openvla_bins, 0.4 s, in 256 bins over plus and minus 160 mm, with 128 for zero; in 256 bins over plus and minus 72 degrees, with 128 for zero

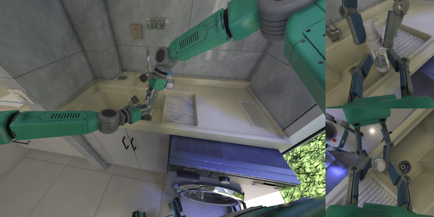R -68 -39 555, -39 78 48, -44 -62 65, 36. L -74 -3 579, 60 -23 76, 77 44 -47, 31. Base. Camera 1420, 0 -73 -68

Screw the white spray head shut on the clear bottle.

127 128 128 144 108 85 79 127 128 128 128 128 128 0 128 128 128
